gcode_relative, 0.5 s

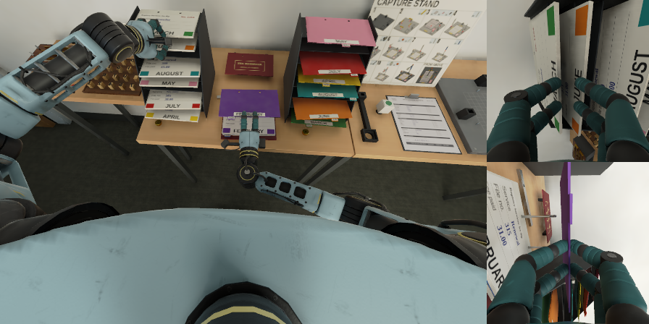R 497 8 123, 100 4 3, -3 0 100, 0, tips 19 -5 129, 19 7 130, -19 7 131, -19 -5 129. L 665 313 261, 85 -1 -53, -53 1 -85, 16, tips 19 16 131, 19 -16 131, -19 -16 131, -19 16 131. Base. Head 4 67. Camera 112 5 615, 39 2 -92, 6 -100 0

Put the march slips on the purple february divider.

T1 G91 G1 X-0.4 Y-0.8 Z-15.7 A0.0 B-0.2 C0.1 S0.0
